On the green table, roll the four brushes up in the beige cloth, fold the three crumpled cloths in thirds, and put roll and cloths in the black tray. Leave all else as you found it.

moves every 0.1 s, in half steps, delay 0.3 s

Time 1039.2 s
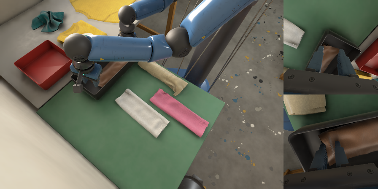C563 R479672404493599491442489420028e537622467 L448643342489598513405485528040e530600356

R504494505 L498502503498502499506
R504492505503500499500 L497504505498504499500
R502488504 L495502504498506499506
R500482500 L492504504498506499500
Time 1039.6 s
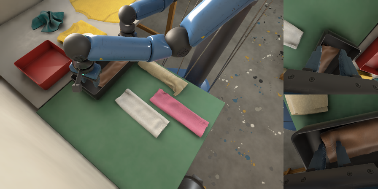C563 R479672404494600492441490420028e537622467 L447643342488598513406485529049e530600356

R501476498498500499500 L491506506497508498506
R502466494496500502500 L491508506497510498500
R502458494495500504500 L488510507498510499506
R503454492495500504500 L487510506498508499500
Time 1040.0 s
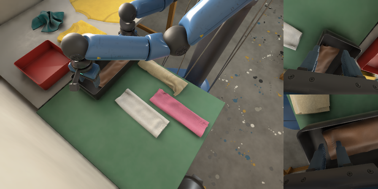C563 R480669405494600493441491419028e537622467 L446645343490599512407487534061e528599357

R505454489492500504500 L487508506497510501504
R504458486492500504500 L488508507497510501500
R506464484494500506500 L491510506498508499504
R507466476491500506500 L492508504498508499500
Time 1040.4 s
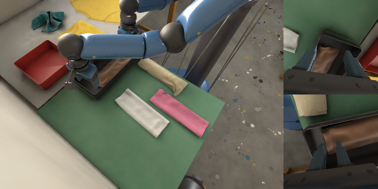C563 R480658403491599488442485420028e537622467 L443647345492599511410488542072e525596358

R509468468490500508500 L493506503497508501503
R511468462490500508500 L493506503497508501500
R511472462491500506500 L493506503498506499500
R509478468492500504500 L496506502500504500500
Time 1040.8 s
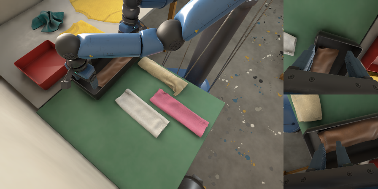C563 R481652399487598483443478421028e537622467 L441649346493599510412490547079e523595358

R508484474492500504500 L496502502500504500500
R504492486
R502496497
L500500500
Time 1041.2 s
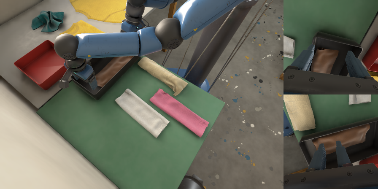C563 R484646391482596477444471423028e536622465 L440650346494599509414490551079e521593358

hold
R499500502500498500503 L500500500
R498502503502492501500 L501500503
R494502506505486503500 L502500508497502501496
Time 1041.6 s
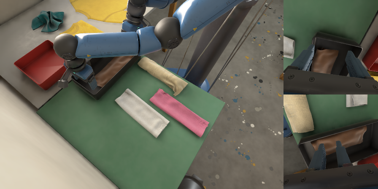C563 R484645390482595475444469423028e536622465 L440650346494599509415490551079e521593358

R491504511507482504500 L501500513
R489504512507478504500 L500502514498502499500
R489506512507474504500 L497502515497502498500
R489506512507470504500 L497502515496502499496
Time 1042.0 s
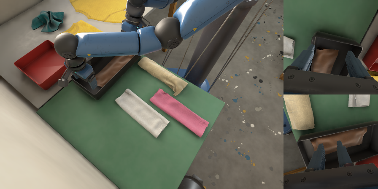C563 R483646391482595476450470418031e536622465 L440651348494600508415491552079e521593359

R488506514509468504500 L499502516497502501500
R487506516509468504503 L499504519497502501496
R486508514509468504500 L499504519497502498500
R486508514508466506500 L499504519497502498496
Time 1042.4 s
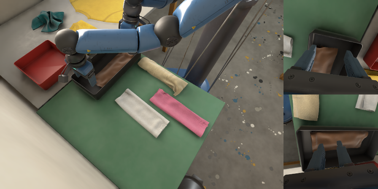C563 R481647394484596478470474408031e535622465 L439651351495600506416493554071e521593361

R487508516508466506500 L498502518497502498500
R487508516509466504500 L501504517498502499496
R488508514509468504500 L500504514498502499500
R489508512508470503500 L500506514498502499496
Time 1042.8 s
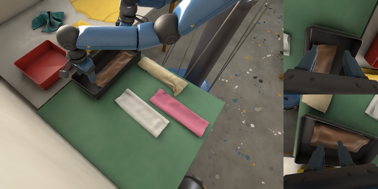C563 R477649397486597481498480402034e534622464 L439652355496600503417495555063e520593364

R489510512508470503500 L500506514498502499500
R491512513508468503500 L500508514498502499496
R491514513509468501500 L500508514498502499500
R490514515509466501500 L500510514498502499496
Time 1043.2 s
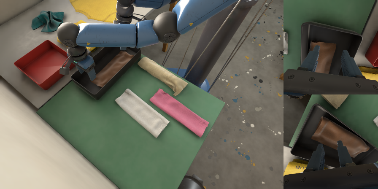C563 R475651400488598483520486403034e534621464 L439653358497600502418496556055e520593365

R490516515507466500500 L500512514499502497500
R490518515507466500500 L502514516499502497496
R491516513507466500500 L502514516
R491516513507466500500 L500514514498500499496
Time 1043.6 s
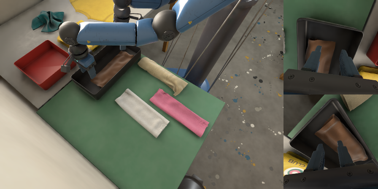C563 R473654403491599487544492411034e533621463 L439656361498600501418498558047e520593367

R492516512507470500500 L499512512497500498500
R492516512506472499500 L499510512498502499500
R493514510504474498500 L499510512
R494512508503478499503 L502510508
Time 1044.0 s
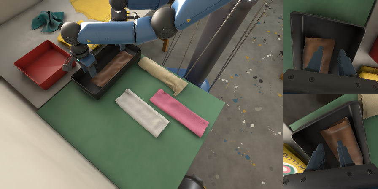C563 R471658406494599490566496425034e532621463 L439659365500600500419500558039e518592369

R496508507503484499500 L501508506498500499500
R498506506503488499500 L499506504498500499497
hold
R500500500500498500503
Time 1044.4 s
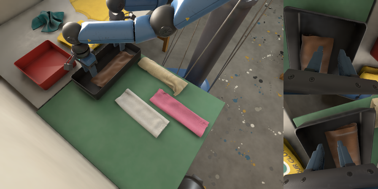C563 R469661408497600492578498438034e531621463 L439661367500600499419501559039e518591370

R500500500500500500503
R500500500500500500503
R500500500500500500503
hold
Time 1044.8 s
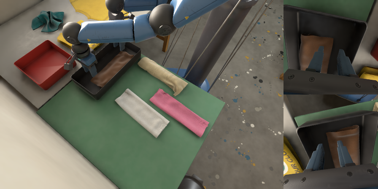C563 R469662409497600493581498441034e530621462 L439662367501600499419501559036e517590371

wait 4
R501510503501500498500 L501512498
R499524504502500497500 L501526498
R497534505503502495500 L500536500
R497538505504502493500 L500538500
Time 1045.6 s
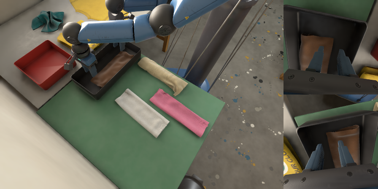C563 R469662409497600493581498441037e530621462 L439662367501600499419501559036e517590370

R498534506503500495500 L498534499
R499524504502500497500 L498526499
R501512503 L500512500
hold
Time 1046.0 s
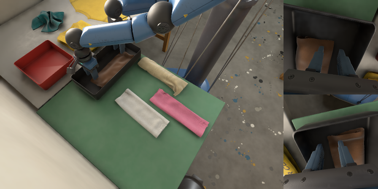C563 R468670410502600496580496440037e529621462 L439670367501600499419502559036e514586370

hold
R500500500
L500500500
R500502500 L500502500
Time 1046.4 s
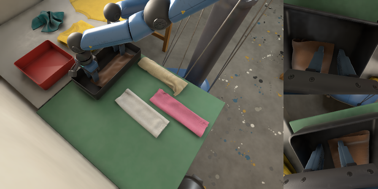C563 R468672410503600496580496440037e529621462 L439673367501600499419501559036e512584370

R500504500 L500504500
R501504498 L500506500
R501504498 L500506500
R500504500 L500504500
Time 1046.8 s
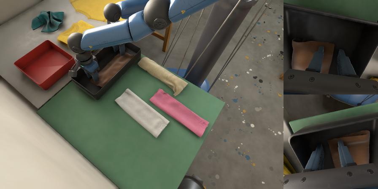C563 R468673410503600497580496440037e529621462 L439673367501600499419501559036e512583370

R500504500500498500496 L501506498500502500496
R501506498
R502506497 L504506498500500500500
R504504498 L505506496500500500496
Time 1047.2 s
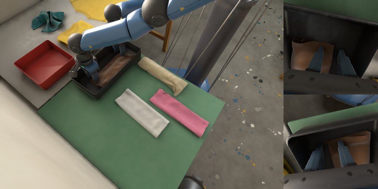C563 R468674410503600497580496441037e529621462 L439674367501600499419502559036e510581370

R503504499502502501496 L505506496500500500496
R504504498 L505506496500500500496
R504506498500500500496 L505506496500500500496
L505508496500500500496
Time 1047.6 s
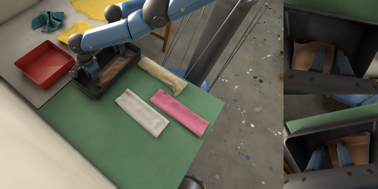C563 R469674410503600497580496441029e529621462 L439674367501600498420502560028e511583370

R503504499502500501496 L505508496500500500496
R504506498 L505506496500500500496
R504506498500500500496 L505506496500500500496
R504506498 L504508498500500500496
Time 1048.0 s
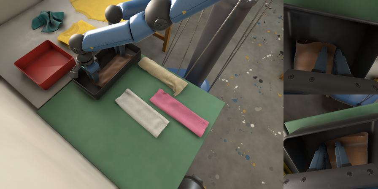C563 R470674409503600496580496441021e529621462 L440674366501600498420502560020e513585370

R504506498500500500496 L504508498500500500496
R504504498 L507506497500500500497
R504506498502500501497 L507506497500500500497
R504506498 L505506496
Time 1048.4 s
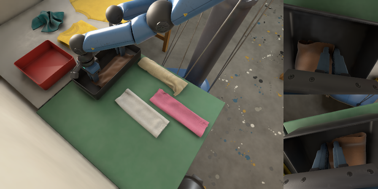C563 R470674408503600496581496441014e530621462 L440674365501600498420502560012e514586370

R504506498500500500497 L505508496501500498497
hold
R502506501501500498497
L504506501500500500500
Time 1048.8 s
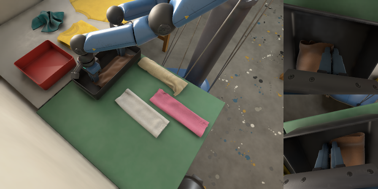C563 R471674408502600497581496441005e530621462 L441674365501600498420502560003e516589369

L504508501
hold
hold
R499506502500500500506
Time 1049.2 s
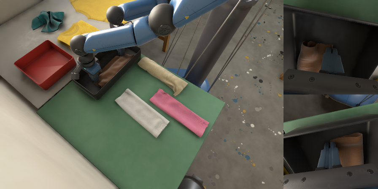C563 R471674408503600497581496441002e530621462 L441674365501600499420501559003e516589369

R500498500499500502500 L503500499
R504484498497500505500 L506486499502498501500
R506466494495498511500 L508466496503496502497
R507450493493496514500 L512450493503496502500
R507444493493496514500 L510444492502496504500
